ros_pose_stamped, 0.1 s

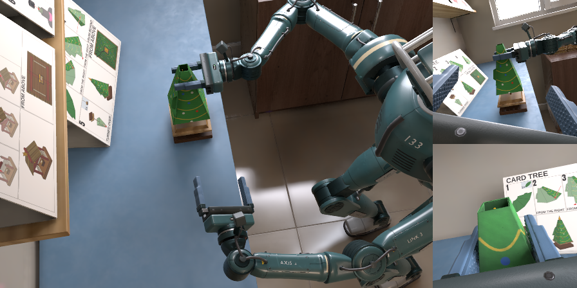R 594 -384 248, 98 -19 1, -19 -98 2, 48. L 607 -14 292, -16 -99 5, -89 13 -44, 110. Base. Camera 788 612 1572, -14 -49 -86, -93 36 -5
right_pose: {position: {x: 0.5944, y: -0.3844, z: 0.2478}, orientation: {x: 0.699, y: -0.060, z: 0.708, w: 0.076}}
right_gripper: {position: 0.0483}
left_pose: {position: {x: 0.6069, y: -0.0137, z: 0.2920}, orientation: {x: 0.314, y: -0.613, z: 0.582, w: 0.432}}
left_gripper: {position: 0.1100}
base: {forward: 0.0000, left: 0.0000, turn_left: 0.000}

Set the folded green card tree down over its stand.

right_pose: {position: {x: 0.5944, y: -0.3844, z: 0.2318}, orientation: {x: 0.700, y: -0.060, z: 0.707, w: 0.076}}
right_gripper: {position: 0.0406}
base: {forward: 0.0000, left: 0.0001, turn_left: 0.000}
